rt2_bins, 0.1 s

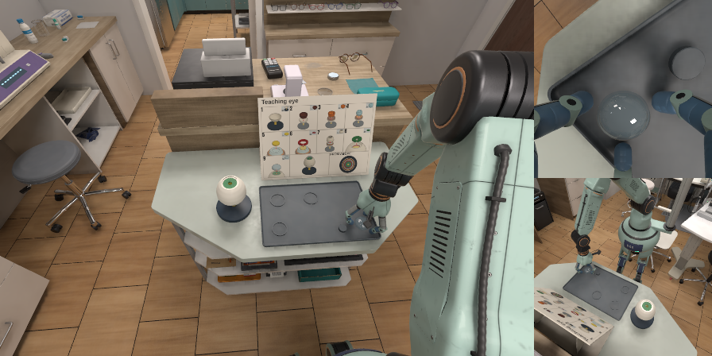R 386 -203 19, 0 0 -100, 95 32 0, 60, tips 0 -38 146, 32 19 146, -32 19 147. Base. Camera 49 194 718, 64 -14 -76, -21 -98 0

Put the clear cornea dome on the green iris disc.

0 128 128 128 128 128 128 148 128 128 128 128 128 128 128 128 128 128 128 128
